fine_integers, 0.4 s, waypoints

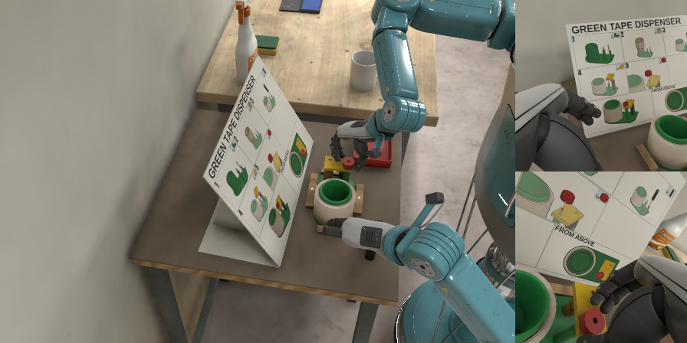R 459 -95 107, 0 0 -100, 68 -73 0, 37, tips 15 20 124, 24 73 126, 7 73 125. L 475 164 177, -12 -61 -78, -98 20 0, 96, tips 15 12 123, 21 -106 124, 4 -106 125. Base. Camera 653 776 989, 2 -69 -72, -100 0 -3
45869,-9503,10703,-29204,-11525,-24,3741,1521,2044,12449,2402,7275,12580,681,7296,12524,47475,16374,17698,16232,-19871,5659,9600,1539,1184,12305,2099,-10560,12425,411,-10622,12530,0,0,0

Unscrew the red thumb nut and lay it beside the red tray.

45887,-9506,10657,-29377,-11058,-35,2961,1521,2544,12449,2402,6575,12580,681,6796,12524,47443,16332,17696,16231,-19874,5665,9600,1549,1197,12301,2077,-10516,12425,404,-10644,12527,-5,-8,4
